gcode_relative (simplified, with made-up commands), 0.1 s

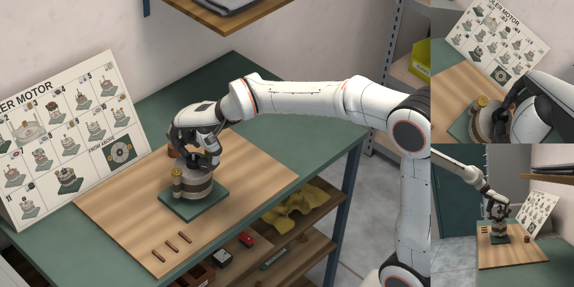R 647 -13 136, 2 0 -100, 100 1 2, 16, tips 22 40 155, 25 90 157, 9 64 89, -15 61 79, -32 59 72. Camera -165 944 1325, 46 -59 -67, -78 -63 2

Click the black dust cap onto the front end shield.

G91 G1 X0.4 Y0.1 Z4.3 A0.0 B0.0 C0.0 S18.4
M100 (thumb) -0.2 -1.1 0.0
